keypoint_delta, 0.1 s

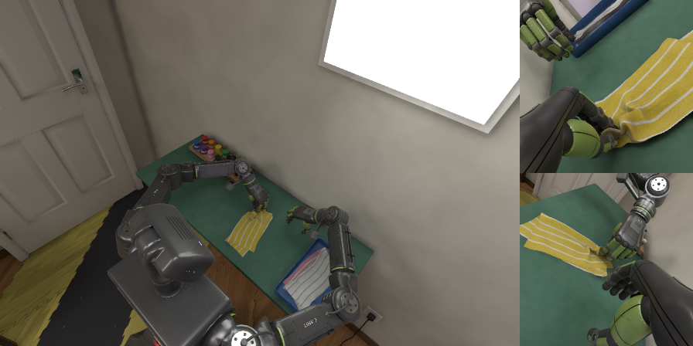R 198 986 651, -11 99 10, -74 -14 66, 58, tips 14 10 125, 21 83 125, 4 83 126, -13 83 121, -28 85 110. L 38 1048 782, 1 100 0, -80 0 59, 0, tips 15 -38 126, 23 -52 126, 4 -54 127, -13 -47 122, -28 -49 109. Base. Camera 1076, 3 72 69, 100 -5 0

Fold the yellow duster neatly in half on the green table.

R494500498527506477472494525t501477499i500523499m500523500r500524500l500516494 L500500500t502475490i497514494m501507496r500500500l500500500 B500500500
